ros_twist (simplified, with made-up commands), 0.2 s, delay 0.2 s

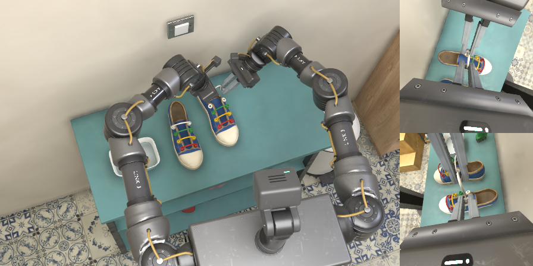R 645 -71 969, -18 67 -72, 97 25 0, 10. L 632 -27 998, 12 -45 -89, -97 -26 0, 10. Base. Camera -175 261 2674, 37 -11 -92, -23 -97 3

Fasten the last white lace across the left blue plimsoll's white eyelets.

right_twist: {linear: {x: 0.001, y: -0.001, z: -0.002}, angular: {x: 0.00, y: 0.00, z: 0.00}}
right_gripper: {position: 0.025}
left_twist: {linear: {x: 0.000, y: 0.000, z: 0.000}, angular: {x: 0.00, y: 0.00, z: 0.00}}
left_gripper: {position: 0.000}
cmd_vel: {linear: {x: 0.000, y: 0.000}, angular: {z: 0.00}}
